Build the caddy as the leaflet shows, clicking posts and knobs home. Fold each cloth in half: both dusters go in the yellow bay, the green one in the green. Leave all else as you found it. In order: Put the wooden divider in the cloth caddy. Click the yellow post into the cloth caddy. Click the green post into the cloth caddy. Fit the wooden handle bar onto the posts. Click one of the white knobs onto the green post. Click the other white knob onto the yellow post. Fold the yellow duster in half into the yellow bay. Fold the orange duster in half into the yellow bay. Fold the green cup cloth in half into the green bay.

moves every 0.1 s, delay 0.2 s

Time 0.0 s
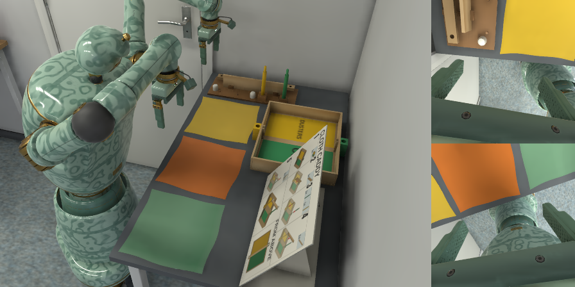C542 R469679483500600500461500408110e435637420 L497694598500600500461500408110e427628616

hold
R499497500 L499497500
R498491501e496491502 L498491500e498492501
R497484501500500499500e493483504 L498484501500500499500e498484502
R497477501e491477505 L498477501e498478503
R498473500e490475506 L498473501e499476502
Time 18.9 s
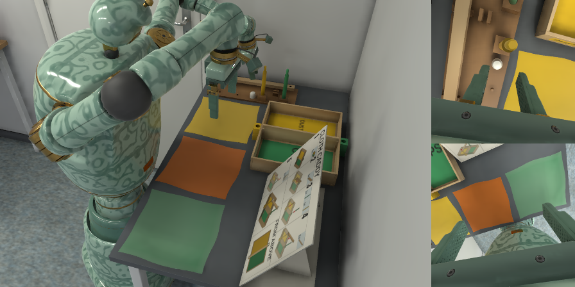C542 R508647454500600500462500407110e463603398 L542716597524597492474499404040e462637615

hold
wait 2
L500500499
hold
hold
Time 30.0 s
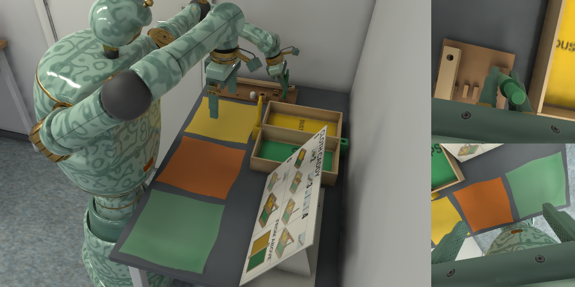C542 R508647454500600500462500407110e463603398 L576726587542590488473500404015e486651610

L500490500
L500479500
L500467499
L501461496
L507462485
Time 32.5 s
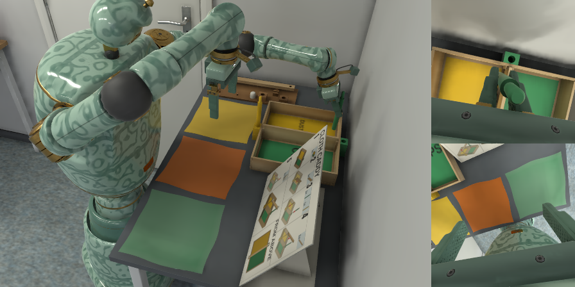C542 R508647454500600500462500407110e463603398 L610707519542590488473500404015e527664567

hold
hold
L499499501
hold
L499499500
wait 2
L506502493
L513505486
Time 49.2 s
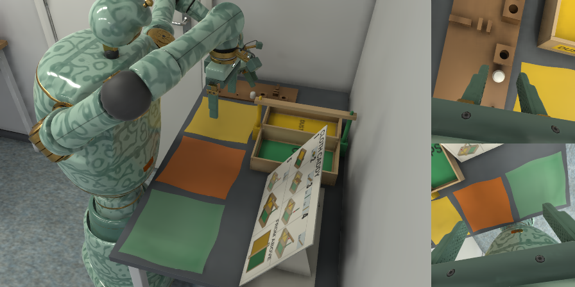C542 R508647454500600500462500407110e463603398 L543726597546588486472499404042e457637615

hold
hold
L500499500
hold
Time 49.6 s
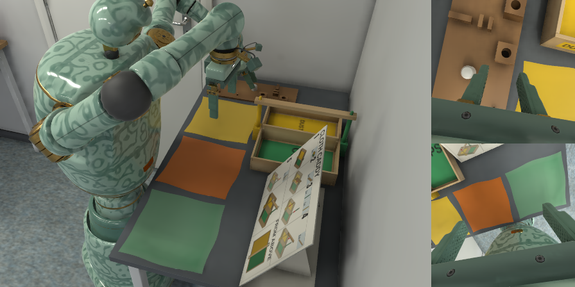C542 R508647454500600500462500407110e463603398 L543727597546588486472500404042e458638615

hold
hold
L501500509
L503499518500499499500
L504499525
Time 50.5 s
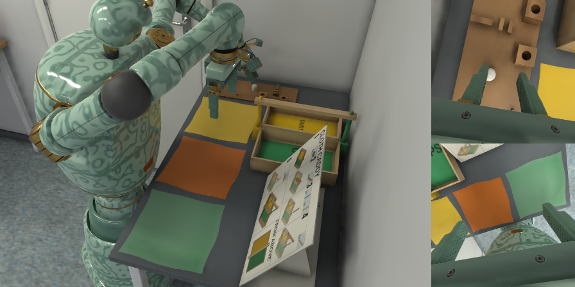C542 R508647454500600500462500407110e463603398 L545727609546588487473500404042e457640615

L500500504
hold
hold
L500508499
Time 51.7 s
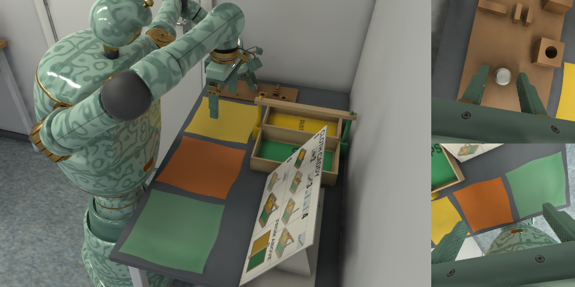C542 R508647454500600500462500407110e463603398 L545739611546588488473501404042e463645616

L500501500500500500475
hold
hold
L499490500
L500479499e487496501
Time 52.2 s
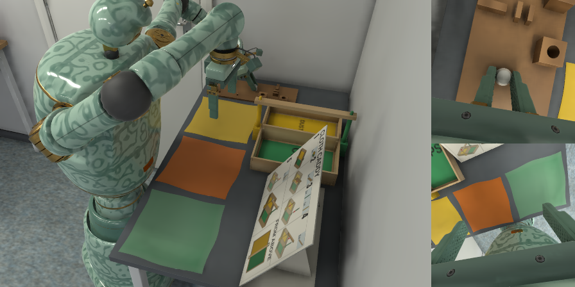C542 R508647454500600500462500407110e463603398 L545740611546588488473501404022e464645616

L503467495e487490500
L507460489e490488499
L515464478
L523471467
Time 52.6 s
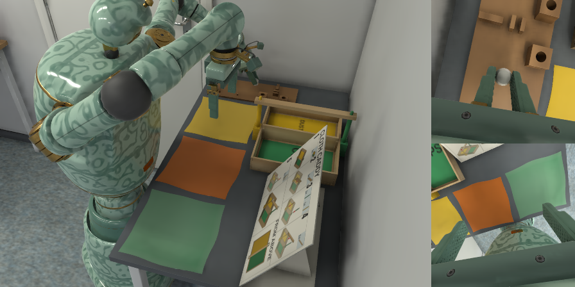C542 R508647454500600500462500407110e463603398 L547728609546588488473501404022e459641616

L528478460
L529480459
L529481459
L529481459e529514496
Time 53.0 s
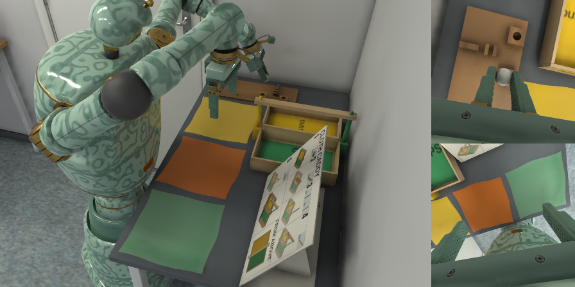C542 R508647454500600500462500408110e463603398 L556718596546588488473501404022e464640615

L529482459
L530481459499500499500
L529481459
L529481459
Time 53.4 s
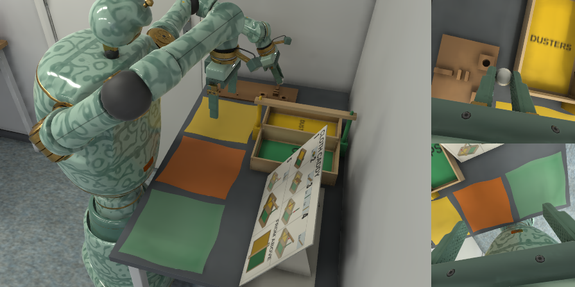C542 R508647454500600500462500407110e463603398 L571710576546588487473500404022e480646612

L529481459
L529481459
L529481459
L529481459e540512470
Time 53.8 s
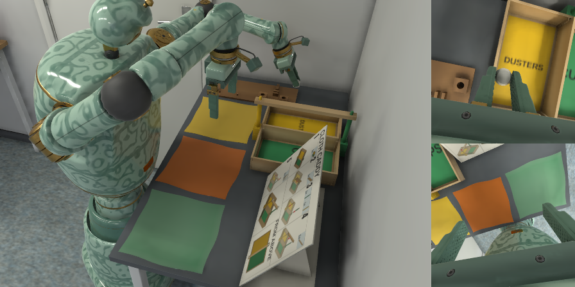C542 R508647454500600500462500407110e463603398 L582703561546588487473500404022e492652608

L529481459
L529481458
L529485458
L530488458
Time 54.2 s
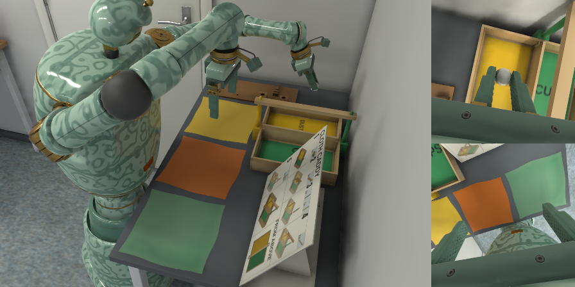C542 R508647454500600500462500407110e463603398 L594695544546588487473500404022e509658595

L530492457
L530496457
L529499459
L526501463
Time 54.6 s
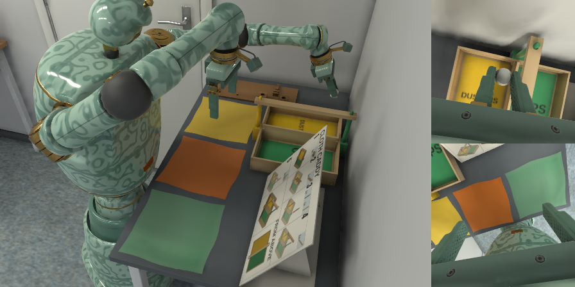C542 R508647454500600500462500407110e463603398 L607691525546588487473500404022e523659577

L519503473
L512506484
L506504493
hold
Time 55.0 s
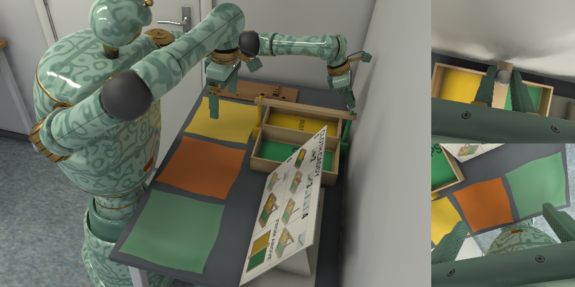C542 R508647454500600500462500407110e463603398 L617692511546588488473501404022e531659556

hold
L499500501
hold
hold
L500501501
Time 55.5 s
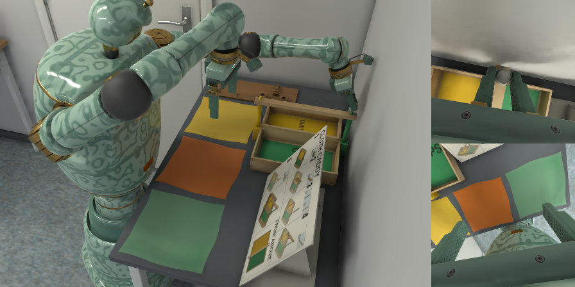C542 R508647454500600500462500407110e463603398 L618693510547587487473500404022e532659555

L500504501500501500500
L500505500
L499505500
L499505500
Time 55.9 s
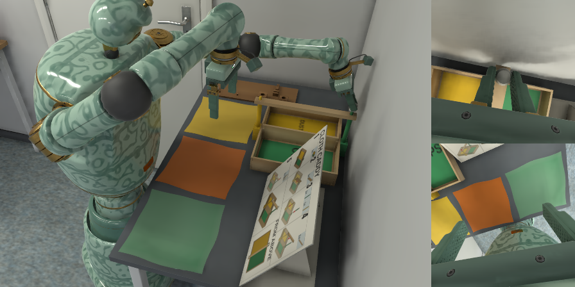C542 R508647454500600500462500407110e463603398 L618694511547588487472500404022e532660555

L499505501
L499506500
L499506500
L500506500
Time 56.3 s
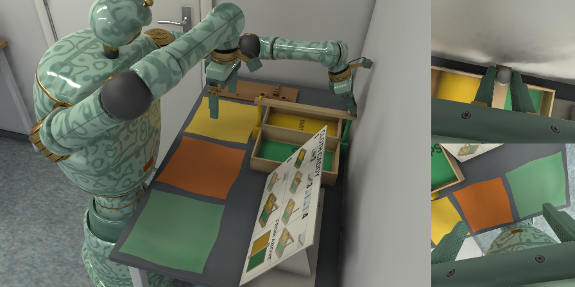C542 R508647454500600500462500407110e463603398 L618696511547588487472500404022e531660556

L500507500
L500509500
L500511501
hold
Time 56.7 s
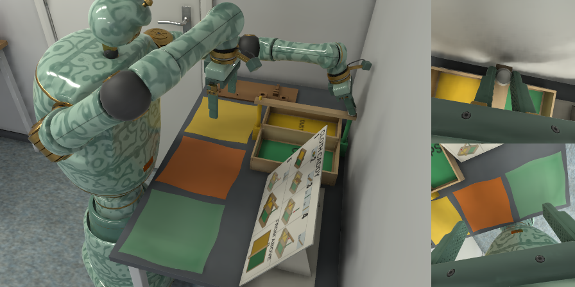C542 R508647454500600500462500407110e463603398 L618697511547587487472500404022e531662556

hold
L500506501
L500502501
L500499500
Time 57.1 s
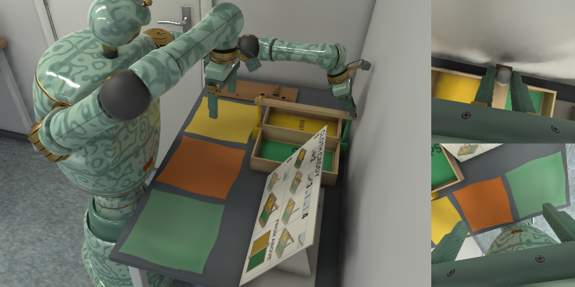C542 R508647454500600500462500407110e463603398 L618697511548587486472500404022e531662556

L499498500
hold
hold
hold
hold
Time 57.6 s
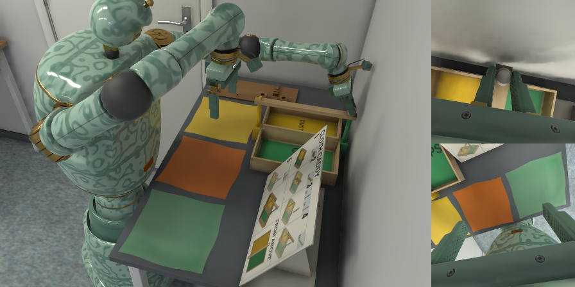C542 R508647454500600500462500407110e463603398 L618697511547587487472501404022e531661556

hold
L499498500500500500522
L499499500
hold
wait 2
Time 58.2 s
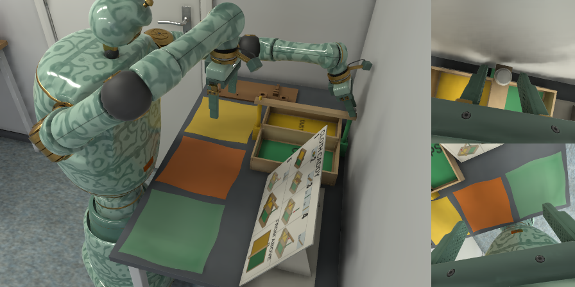C542 R508647454500600500462500407110e463603398 L618697511547587487472501404044e531661556

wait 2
L497487501
L493475503
L483472512e495488523
L473479523500500502500
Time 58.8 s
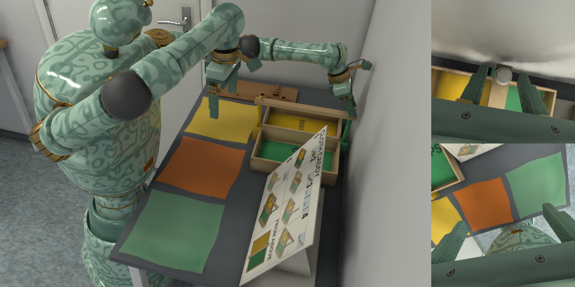C542 R508647454500600500462500407110e463603398 L617694511547587487472501404044e531659557

L465488531
L460496535501500503500
L458500536501500503500
L458500537501500504500
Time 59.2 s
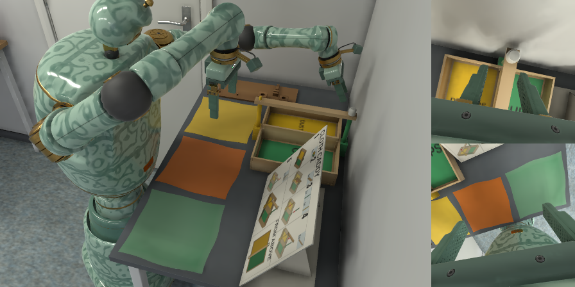C542 R508647454500600500462500407110e463603398 L608686519546588487473500404044e527657569

L458501537501500504500
L459501537501500504500
L459504536
L458506536501500503500
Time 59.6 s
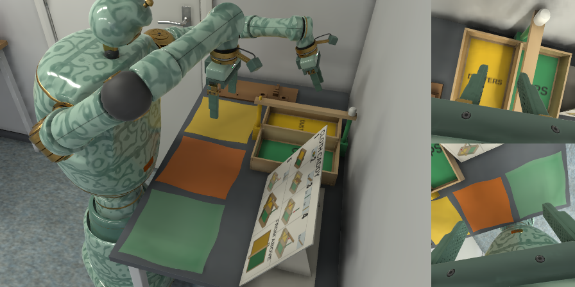C542 R508647454500600500462500407110e463603398 L591686534543590488473500404044e516657588

L458510537501500504500
L460513536500500504500
L460516535500500504500
L460518534501500503500
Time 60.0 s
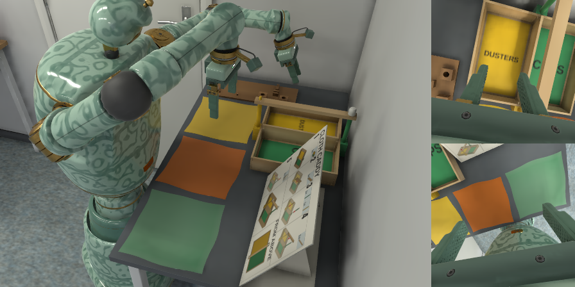C542 R508647454500600500462500407110e463603398 L571689551539592489473500404044e494652606

L460518534501500503500e451484518
L460518535501500503500e451487514
L461518534500500503500
L461519534501500503500
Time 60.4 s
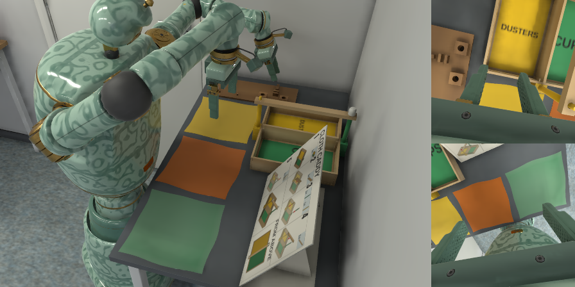C542 R508647454500600500462500407110e463603398 L555697565535593490473500404044e473645614

L461519534501500503500
L461518534501500503500e456494500
L461518534501500503500e456497498
L462518534500500503500e458499496
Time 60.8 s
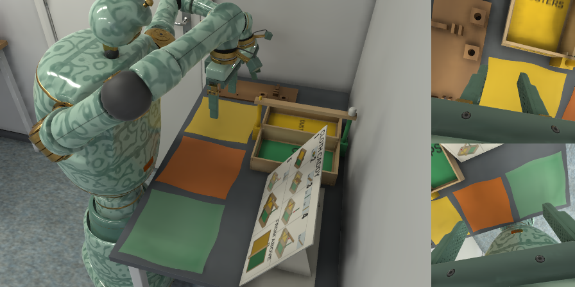C542 R508647454500600500462500407110e463603398 L539705580532594491473500404044e453641616

L462518534500500503500e460499494
L461518534501500503500e462501492
L461518534501500503500e464503491
L462518534501500503497e467504490
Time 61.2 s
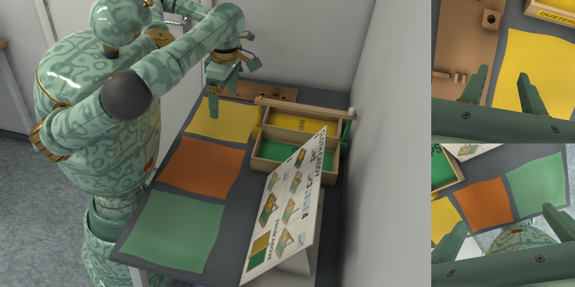C542 R508647454500600500462500407110e463603398 L522713594528596492472500404044e436641613

L464518532501500503500e472505491
L468519528e477507492
L479521519e488508496
L489521509501500501500e500504500
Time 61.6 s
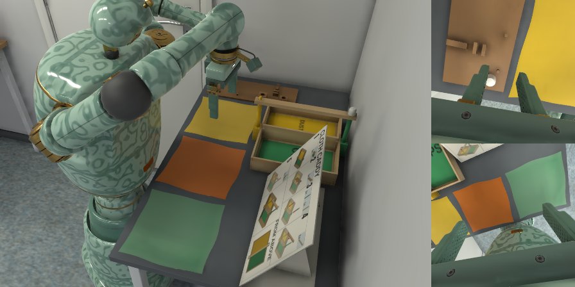C542 R508647454500600500462500407110e463603398 L509719607525597493472500404041e426643610

L497513503
hold
hold
hold
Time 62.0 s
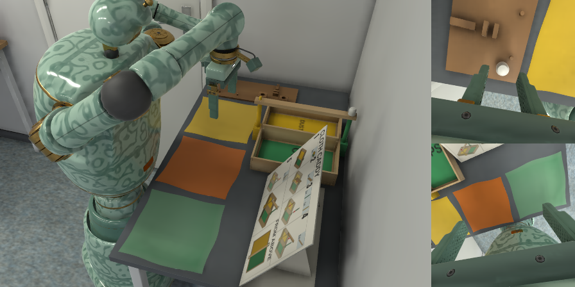C542 R508647454500600500462500407110e463603398 L503727612524597493472500404041e423645609

L500509499e506496502
L501518498e512495504
L501522498500499500500
L500521499e512502505
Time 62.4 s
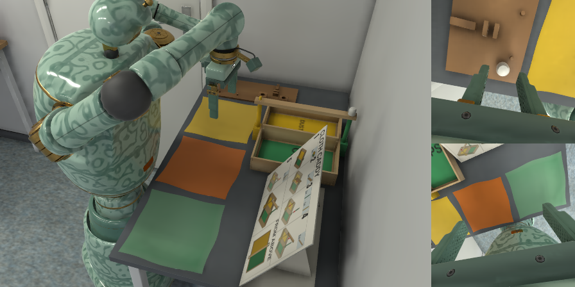C542 R508647454500600500462500407110e463603398 L503730612524597494472500404041e425644610

L500517499e513499505
L499513500e510498503
L499508500
L500505500500500500460
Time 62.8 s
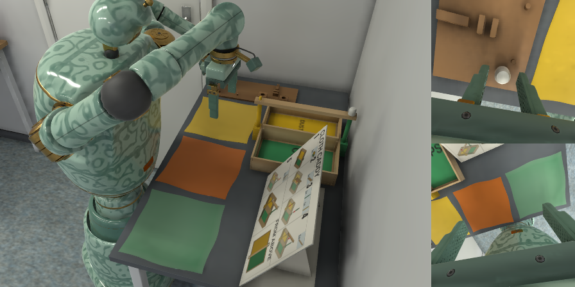C542 R508647454500600500462500407110e463603398 L503737611524597493473500404041e429644612

hold
L500501500
hold
hold
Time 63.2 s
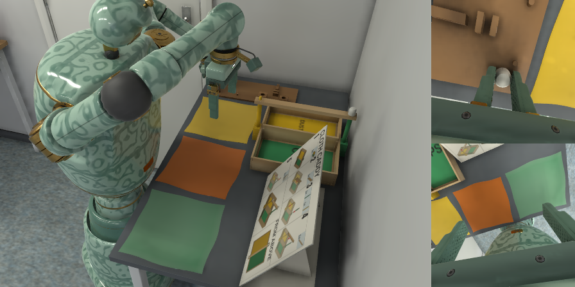C542 R508647454500600500462500407110e463603398 L503740611524597494473500404022e431644612

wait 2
L500490500
L500478499
L502466494e492482495
L505459488e494480494
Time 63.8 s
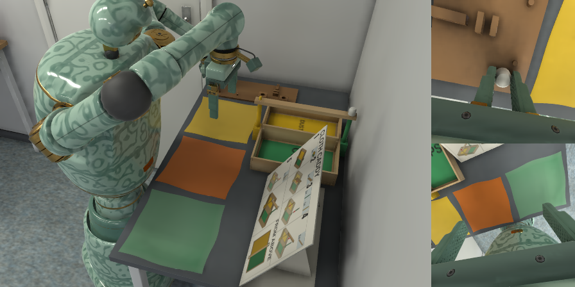C542 R508647454500600500462500407110e463603398 L503737611524597494473500404022e430641611

L511461477e502480496
L517466466e511481499
L521471459e518485502
L521474456e522488503
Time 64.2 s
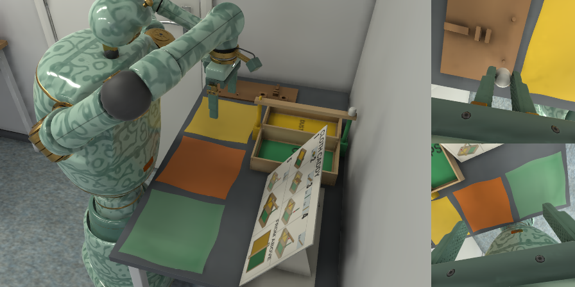C542 R508647454500600500462500407110e463603398 L505724606524597494473501404022e428635610

L521475456500501500500e526490504
L521475457e529492504
L522475457e532494504
L522474456e536497503
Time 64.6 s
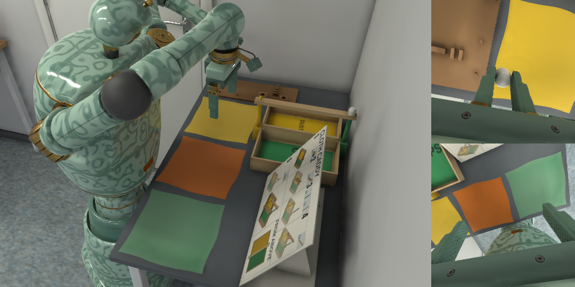C542 R508647454500600500462500407110e463603398 L515711586523597494473501404022e441628611

L522474457e538499503
L522474456e543503502
L522477456e547508501
L522480455e553515498
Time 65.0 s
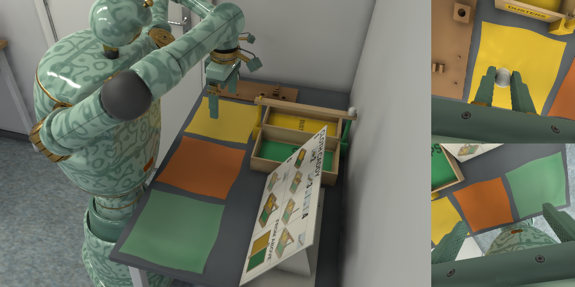C542 R508647454500600500462500407110e463603398 L525700568523597494473501404022e457627612

L524485454e561527495
L524491453e569549490
L523496455
L521500460e563576471
